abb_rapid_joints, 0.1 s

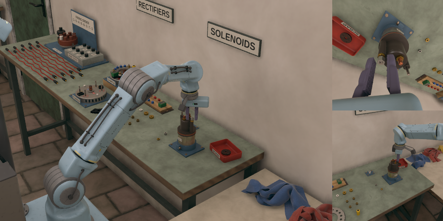R joints 9 40 28 73 -43 85 -51, 649 65 166, -1 -1 -100, -71 70 0, 22. Torso joints 487. Camera -399 -1164 1080, 53 70 -48, 79 -61 -1
MoveAbsJ [9.0,39.8,27.7,73.4,-43.2,85.0,-50.6], vmax, fine, tool0;
g_MoveTo 22.3;
Set_torso [487.1];

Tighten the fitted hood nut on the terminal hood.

MoveAbsJ [12.3,40.3,33.0,74.4,-47.0,85.3,-75.0], vmax, fine, tool0;
